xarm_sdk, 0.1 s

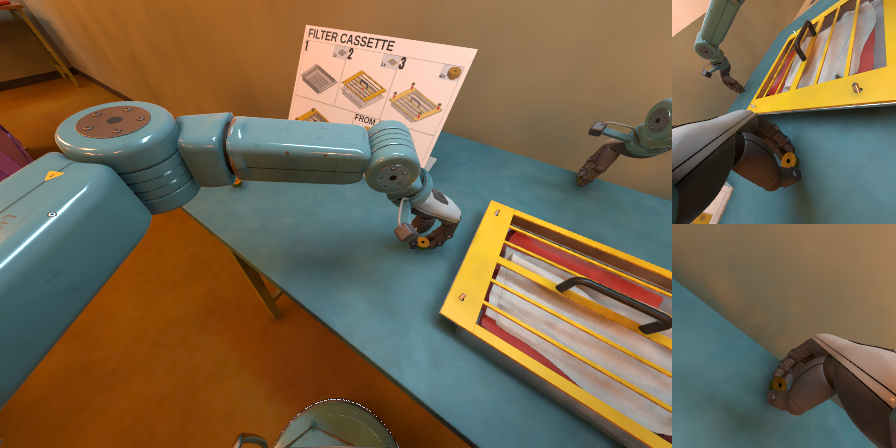R 653 -632 17, 0 0 -100, 73 -68 0, 18, tips 16 29 124, 24 61 125, 6 62 125. L 455 -172 18, 0 0 -100, -22 97 0, 20, tips 15 -28 125, 24 -62 125, 6 -63 125. Base. Head 0 50. Camera 198 0 377, 64 0 -77, 0 -100 0
right.set_servo_cartesian([653.0, -632.4, 17.4, 179.9, -0.1, 47.1])
right.set_gripper_position(158)
right.move_thumb(15.7, 28.6, 124.2)
right.move_index(23.7, 60.8, 125.4)
right.move_middle(6.2, 62.0, 125.2)
left.set_servo_cartesian([454.8, -172.1, 17.7, 179.9, 0.0, -167.0])
left.set_gripper_position(177)
left.move_thumb(14.9, -27.6, 124.6)
left.move_index(24.1, -61.7, 125.3)
left.move_middle(6.5, -63.4, 124.9)
base.move(0.0, 0.0, 0.0)
head.move(0.0, 49.9)

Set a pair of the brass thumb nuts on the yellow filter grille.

right.set_servo_cartesian([653.0, -632.5, 29.3, 179.9, -0.2, 47.1])
right.set_gripper_position(25)
right.move_thumb(16.4, 38.9, 121.3)
right.move_index(22.9, 56.4, 123.8)
right.move_middle(6.1, 56.9, 123.1)
left.set_servo_cartesian([454.8, -172.2, 29.2, 180.0, 0.0, -167.0])
left.set_gripper_position(32)
left.move_thumb(16.0, -39.2, 121.3)
left.move_index(23.0, -58.4, 123.7)
left.move_middle(6.5, -58.4, 123.3)
head.move(-0.1, 49.9)
